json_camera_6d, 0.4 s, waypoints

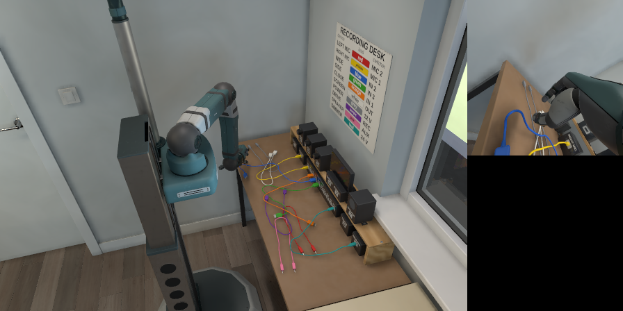R 70 11 1863, 42 38 83, 8 -92 38, 17, tips 15 24 124, 15 69 125, 7 44 74. Base. Camera 1219, -9 -79 -60
{"arm": {"position": [0.070, 0.011, 1.863], "rotation": [-0.906, 0.094, 0.414, 0.080, -0.920, 0.384], "gripper": 0.017, "thumb": [0.015, 0.024, 0.124], "index": [0.015, 0.069, 0.125], "middle": [0.007, 0.044, 0.074]}, "base": [0.000, 0.000, 0.000]}

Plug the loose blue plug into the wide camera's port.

{"arm": {"position": [0.068, 0.013, 1.855], "rotation": [-0.918, -0.084, 0.387, 0.209, -0.933, 0.293], "gripper": 0.017, "thumb": [0.015, 0.024, 0.124], "index": [0.015, 0.070, 0.125], "middle": [0.007, 0.044, 0.074]}, "base": [0.000, 0.000, 0.000]}
